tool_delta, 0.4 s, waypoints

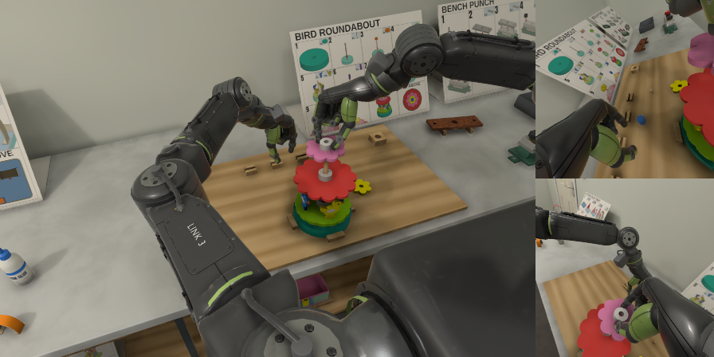R 101 429 568, -24 93 -28, -75 0 66, 10, tips 15 28 125, 16 63 126, 6 43 67, -10 41 60, -21 40 54. L 20 559 690, 13 99 -11, -66 0 -75, 21, tips 15 -21 125, 15 -72 126, 6 -43 74, -10 -41 66, -22 -39 60. Base. Camera 641, -2 68 73, 100 4 0

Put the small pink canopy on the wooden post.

R508489512501500501490t500505499i500494498m500500501r500500500l501500500 L500500500500500500499t500500500i500500500m500500500r500500500l500500500 B500500500
